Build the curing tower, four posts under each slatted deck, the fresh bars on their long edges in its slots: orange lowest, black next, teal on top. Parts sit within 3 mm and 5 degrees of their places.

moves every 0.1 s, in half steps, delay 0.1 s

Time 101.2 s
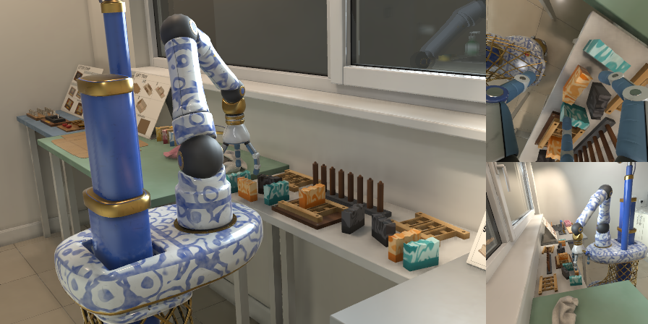C516 R490629692500600500586500552108t500438646i554531647m446531647e460518634

R501516496
R500534494
R500542496
R501540498t500503500i498499500m502499500
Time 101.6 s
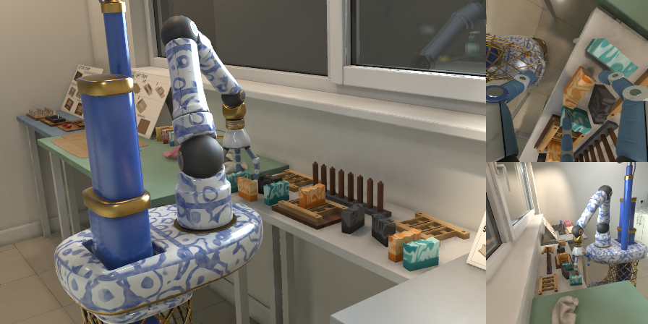C516 R490634691500600500586500552108t500438646i554531647m446531647e460519635

R501534498t500509500i493496500m507496500
R501526498t500511500i490494500m510494500
R500518500t500501500i498498500m503498500
R500510500t500505500i492495500m508495500
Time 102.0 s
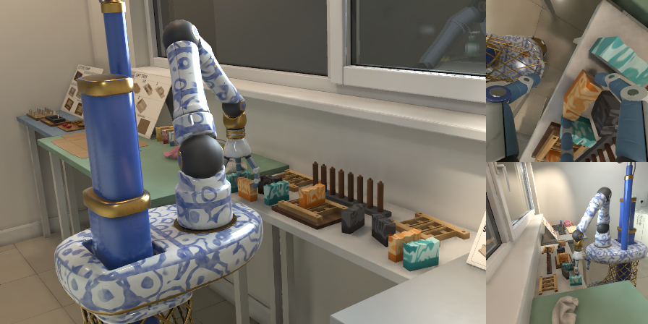C516 R490640691500600500586500552092t500447646i547527647m453527647e460522640

Rt500497500i497498500m500501500
Rt500501500
Rt500501500i501501500m499501500
R500500500t500503500i495498500m506497500
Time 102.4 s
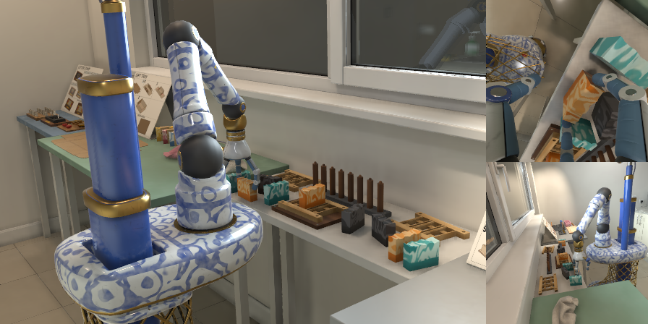C516 R490641691500600500586500552091t500446646i546525647m453527647e460522640

Rt500509500i487493499m514492499
Rt500514499i479489497m522488497
Rt500514498i478489496m522488496
Rt500496500i499503500m502503500
